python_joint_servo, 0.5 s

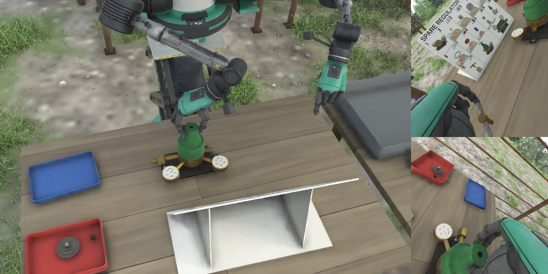R joints 126 12 -121 75 108 -110 155, 526 -124 163, 0 0 -100, -25 -97 0, 32, tips 15 22 124, 24 70 126, 6 69 125, -10 43 56, -22 42 51. L joints 74 78 -57 110 91 -63 -5, 504 288 142, -1 0 -100, -82 58 1, 43, tips 15 -8 125, 15 -85 125, 6 -45 63, -10 -43 56, -22 -42 51. Torso joints 226. Base. Camera 1217 -322 982, -61 21 -76, 29 96 4
right.servo_j([2.193, 0.203, -2.112, 1.304, 1.890, -1.915, 2.709])
right.gripper.move(0.032)
right.move_thumb(0.015, 0.022, 0.124)
right.move_index(0.024, 0.070, 0.126)
right.move_middle(0.006, 0.069, 0.125)
right.move_ring(-0.010, 0.043, 0.056)
right.move_little(-0.022, 0.042, 0.051)
left.servo_j([1.293, 1.359, -1.003, 1.926, 1.596, -1.107, -0.080])
left.gripper.move(0.043)
left.move_thumb(0.015, -0.008, 0.125)
left.move_index(0.015, -0.085, 0.125)
left.move_middle(0.006, -0.045, 0.063)
left.move_ring(-0.010, -0.043, 0.056)
left.move_little(-0.022, -0.042, 0.051)
torso.move(0.226)
base.move(0.000, 0.000, 0.000)

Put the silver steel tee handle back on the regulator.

right.servo_j([2.260, 0.303, -2.102, 1.546, 1.697, -1.767, 2.427])
right.gripper.move(0.040)
right.move_thumb(0.015, 0.018, 0.125)
right.move_index(0.024, 0.074, 0.126)
right.move_middle(0.006, 0.074, 0.125)
right.move_ring(-0.010, 0.044, 0.056)
right.move_little(-0.022, 0.042, 0.050)
left.servo_j([1.294, 1.361, -1.002, 1.930, 1.596, -1.107, -0.077])
left.gripper.move(0.028)
left.move_thumb(0.016, -0.021, 0.124)
left.move_index(0.016, -0.073, 0.125)
left.move_ring(-0.011, -0.044, 0.055)
left.move_little(-0.021, -0.041, 0.051)
